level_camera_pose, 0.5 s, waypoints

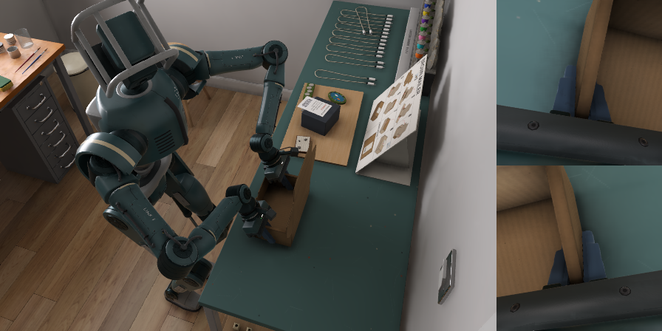R 18 1196 739, 47 87 -18, -35 -1 -94, 9. L 89 1197 952, 46 87 -17, -34 0 -94, 9. Base. Camera 1220, -4 75 66, 100 5 0
R505799435547587482465499406009 L522799488546587483466500406009 B500500500

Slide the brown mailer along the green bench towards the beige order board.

R505800435548586481465499406007 L523800488546587483466499406007 B501575501
